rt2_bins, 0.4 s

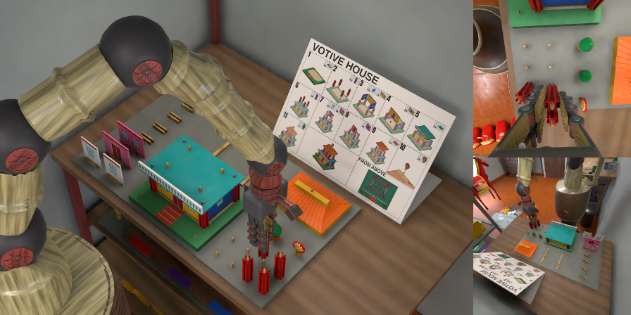R 483 -226 112, 0 0 -100, 100 -7 0, 22. Base. Camera -306 -777 1461, 52 41 -75, 62 -78 0

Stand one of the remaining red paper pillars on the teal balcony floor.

0 142 173 175 128 128 128 218 128 128 128
